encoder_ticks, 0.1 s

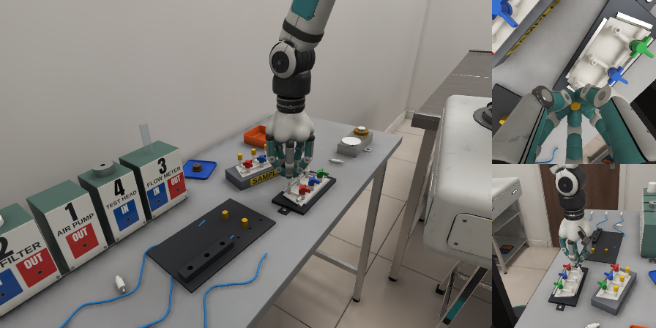R joints 12 27 131 1 22 -164, 439 -79 82, 1 1 -100, -87 50 0, 9, tips 0 -11 146, 12 -4 147, 8 11 148, -7 10 147, -10 -3 147. Torso joints 776. Camera 191 502 452, 47 -74 -49, -86 -51 -5
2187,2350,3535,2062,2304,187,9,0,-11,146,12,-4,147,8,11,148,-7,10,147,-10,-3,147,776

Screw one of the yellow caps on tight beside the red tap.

2193,2366,3532,2061,2290,177,0,0,-4,143,2,0,141,1,1,142,-1,2,141,-2,1,142,776
